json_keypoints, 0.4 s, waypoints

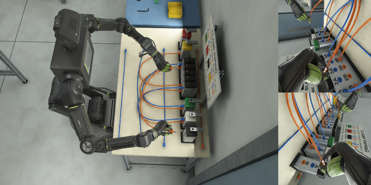R 596 -366 162, 80 -8 -59, 10 100 0, 2, tips 16 35 124, 16 57 125, 7 45 63, -11 42 56, -22 42 51. L 595 59 162, 81 7 -59, -8 100 1, 1, tips 14 -36 124, 16 -58 125, 7 -45 63, -10 -43 56, -22 -42 51. Base. Camera 449 -786 1607, -3 42 -91, 100 4 -1
{"right": {"points": [499.2, -356.7, 232.1, 594.7, -376.7, 161.6, 596.8, -355.3, 161.5], "thumb": [16.0, 34.6, 124.2], "index": [15.8, 57.4, 125.3], "middle": [6.8, 44.9, 62.7], "ring": [-10.5, 42.5, 56.1], "little": [-21.9, 42.1, 51.0]}, "left": {"points": [498.3, 49.9, 232.2, 594.1, 69.2, 161.7, 595.9, 48.1, 161.5], "thumb": [13.7, -35.7, 124.2], "index": [15.7, -58.2, 125.4], "middle": [6.5, -45.4, 62.6], "ring": [-10.0, -43.3, 55.9], "little": [-22.2, -42.2, 50.7]}, "base": [0.0, 0.0, 0.000]}

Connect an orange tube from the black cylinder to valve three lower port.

{"right": {"points": [532.8, -359.2, 171.9, 630.3, -371.1, 102.2, 630.6, -350.8, 102.2], "thumb": [18.4, 46.7, 120.2], "index": [18.0, 46.3, 121.3], "ring": [-10.7, 42.7, 55.9], "little": [-21.4, 41.9, 51.2]}, "left": {"points": [533.7, 37.9, 173.8, 630.7, 48.1, 103.2, 630.8, 28.1, 103.2], "thumb": [18.0, -61.1, 114.1], "index": [20.8, -33.1, 114.3], "middle": [6.5, -45.0, 63.0], "ring": [-10.1, -43.5, 55.8], "little": [-21.8, -41.7, 51.1]}}
